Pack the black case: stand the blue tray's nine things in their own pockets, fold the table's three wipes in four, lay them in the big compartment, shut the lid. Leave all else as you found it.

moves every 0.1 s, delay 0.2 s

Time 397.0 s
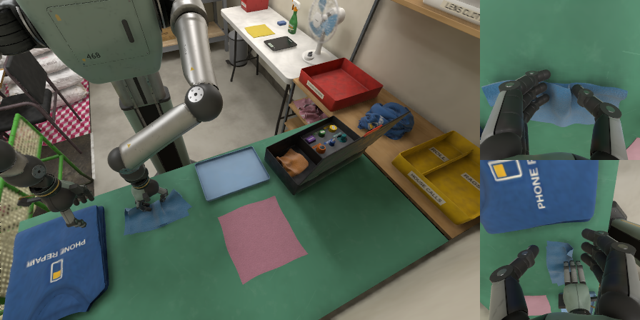C553 R374666326500600499464501593069t500456645i523542647m500543647r477543647e307566332 L416701350499600498593502536039t500528645i523477647m500471647r477476647e477593372

L502501501t500491497i500506498m500506498r500506498
Lt500490497i500506498r500506498
Lt500494498i500504499r500504499
Lt500498500i500501500m500504500r500501500
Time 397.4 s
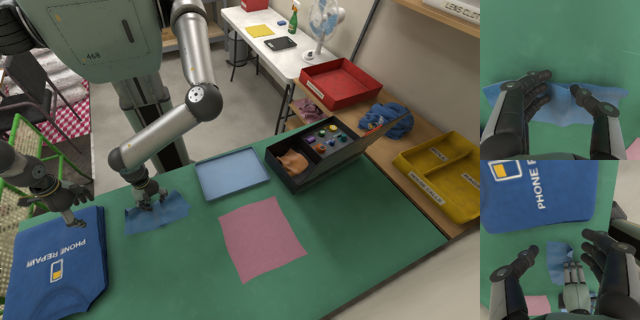C553 R374666326500600499464501593069t500456645i523542647m500543647r477543647e307566332 L416701350499600499593502536031t500522644i523481646m500474646r477480646e477593372

Lt500501501i500500501m500503500r500500501
L501501502t500502501i500499501
Lt500502501m500502500
Lt500502501
hold
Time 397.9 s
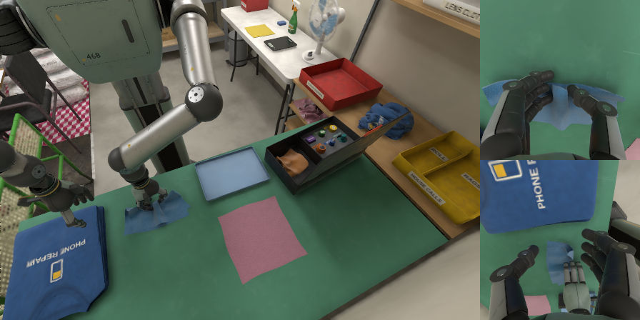C553 R374666326500600499464501593069t500456645i523542647m500543647r477543647e307566332 L416701350499600498593502536029t500521644i523482646m500475646r477482646e477593372

Lr500499500
L502500501t500502500
hold
L501501501
hold
hold
Lt500501501
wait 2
Lt500503501i500497501m500500501r500498501
Lt500511501i500488501m500492501r500489501
Lt500520501i500479501m500484501r500479501
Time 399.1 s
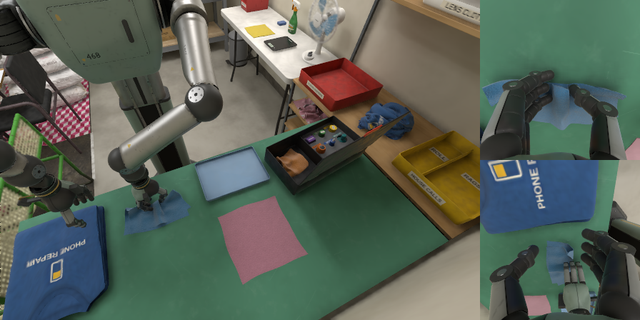C553 R373666326500600499464501593069t500456645i523542647m500543647r477543647e307566332 L416701350499600498593502536030t500523645i523482646m500475646r477481646e477593372

Lt500522500i500479500m500482500r500479500
Lt500521499i500483499m500481500r500479499
Lt500518498m500485499r500484498
L501501502t500514499i500495500m500488499r500491499
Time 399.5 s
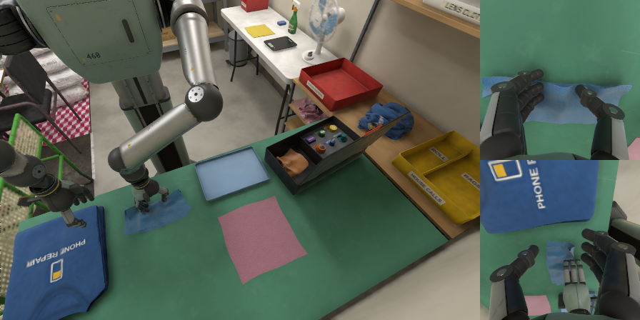C553 R374666326500600499464501593069t500456645i523542647m500543647r477543647e307566332 L416701350499600499593501536056t500537645i523463647m500463647r477463647e477593372

Lt500511499r500499500
Lm500494500r500503501
Lt500502501i500501500m500498501r500502501
Lt500494501i500503500m500504501r500502501
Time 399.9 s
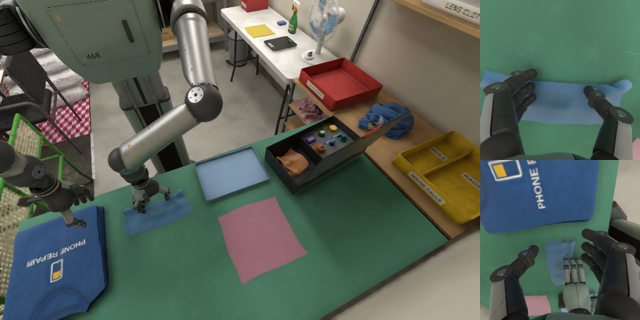C553 R374666326500600499464501593069t500456645i523542647m500543647r477543647e307566332 L416701350499600499593501536081t500549644i523456647m500451646r477453646e477594372

Lt500488501i500505500m500507501r500504500
Lt500484500i500506500m500509500r500506500
hold
Li500504499m500508500r500505500
Li500504500m500507500r500505500
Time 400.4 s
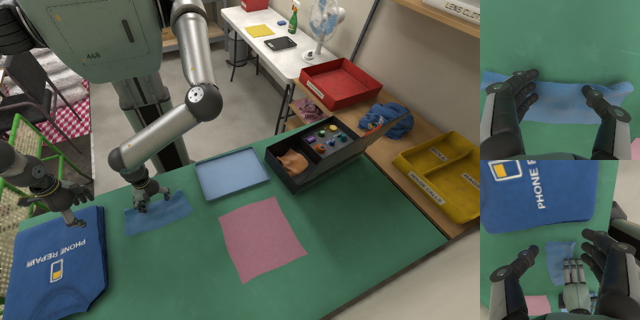C553 R374666326500600499464501593069t500456645i523542647m500543647r477543647e307566332 L416701350499600499593501536072t500543645i523460647m500454647r477457647e477593372

Lt500497500i500504500
L501500501m500506500
Li500502500r500503500
Lt500499500
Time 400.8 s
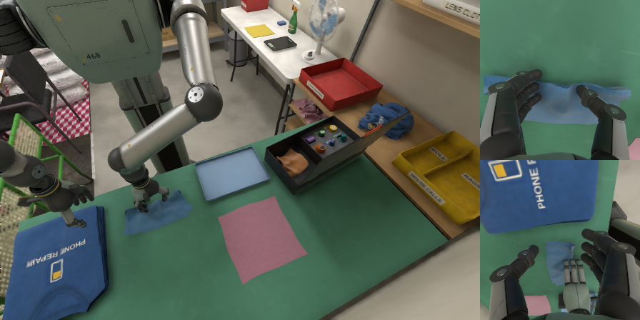C553 R374666326500600499464501593069t500456645i523542647m500543647r477543647e307566332 L416701350499600499593501536059t500535645i523464646m500459646r477462647e477593372

Li500501500
hold
hold
Lt500500501
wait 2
L500498501
L500497501t500503500i500498500m500500501r500499500
L500495501499501501500t500507500i500493500m500495500r500494500
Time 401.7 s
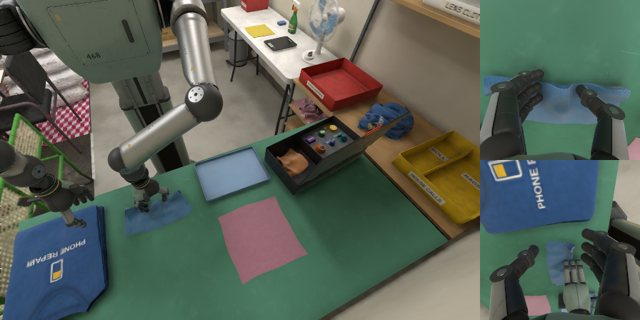C553 R374666326500600499464501593069t500456645i523542647m500543647r477543647e307566332 L416700350499600499593501536055t500535645i523466647m500463646r477464647e477593372

L500492502t500511500i500489500m500492500r500491500
L499493504i500490500
L499496505
L500500505
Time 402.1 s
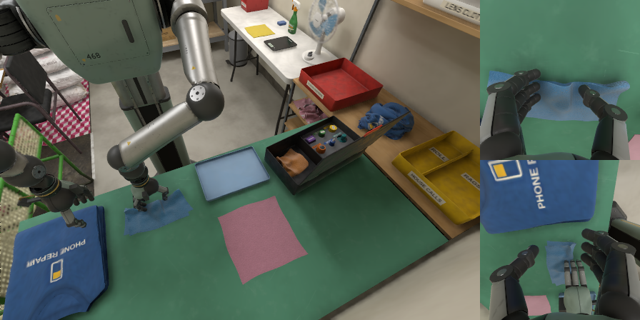C553 R374666326500600499464501593069t500456645i523542647m500543647r477543647e307566332 L416698351498600498593502536068t500543646i523458647m500457647r477457647e478592372

L500503504
L500504503m500499500
L500503502
L500502501
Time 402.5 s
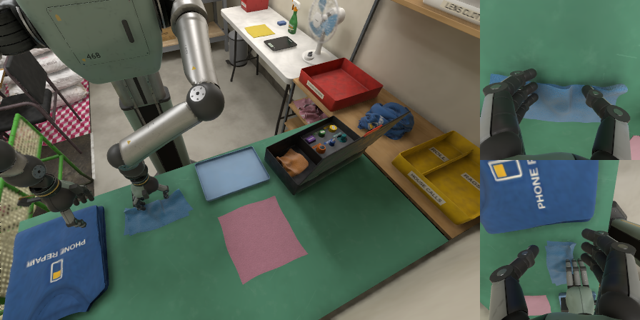C553 R374666326500600499464501593069t500456645i523542647m500543647r477543647e307566332 L415699352499600498593502536072t500546645i523455647m500456647r477455647e478593372

hold
hold
L501499501
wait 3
L501500501
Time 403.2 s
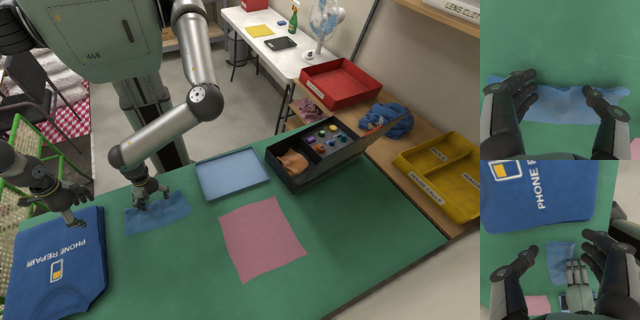C553 R374666326500600499464501593069t500456645i523542647m500543647r477543647e307566332 L415700352499600498593502536073t500546645i523455647m500455647r477455647e478593372

L500501501
L500501501
L500501501
L501501501
L501501501
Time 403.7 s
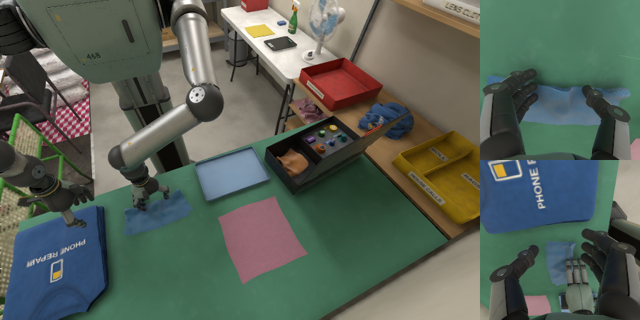C553 R374666326500600499464501593069t500456645i523542647m500543647r477543647e307566332 L415700352499600498593502536073t500546645i523455647m500455647r477455647e478594372

Lt500501499
hold
hold
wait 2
Lt500496500i500504500m500504500r500503500
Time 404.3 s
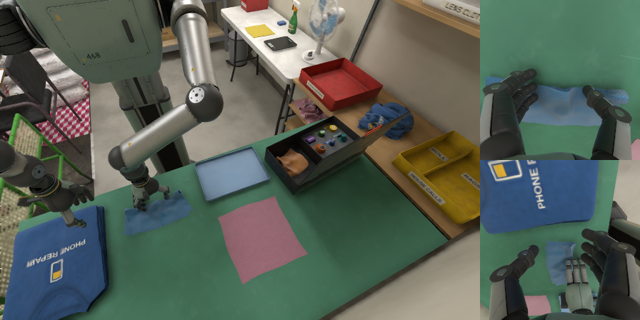C553 R374666326500600499464501593069t500456645i523542647m500543647r477543647e307566332 L415701352499600498593502536074t500546645i523455647m500455647r477455647e478594372

L500501501t500493500i500507500m500507500r500507500
Lt500489501i500510500m500510500r500510500
Lt500488500i500511500m500512500r500512500
L501501502t500488500i500512500m500512500r500512500
Lt500488500i500512500m500512500r500512500
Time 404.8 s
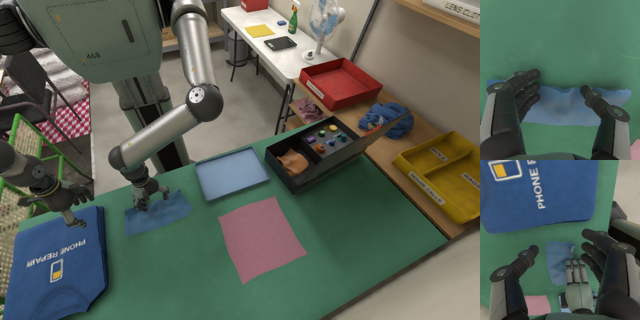C553 R374666326500600499464501593069t500456645i523542647m500543647r477543647e307566332 L415701352499600498593502536060t500540645i523464647m500463647r477462647e478594372

L501501501t500488500i500506500m500511500r500512500
Lt500489500i500505500m500505500r500505500
L500500501t500500499i500504500m500505500r500505500
Lt500496499i500503499m500502499r500502499
